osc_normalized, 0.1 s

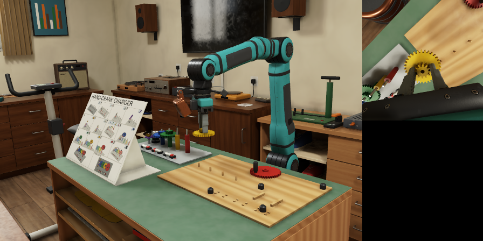R 666 87 136, 0 1 -100, 38 92 1, 33. Camera 1467 1043 446, -58 -79 -22, -80 60 -4

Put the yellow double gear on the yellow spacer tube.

[-0.010, -0.186, 0.016, -0.001, -0.004, 0.022, 1.00]
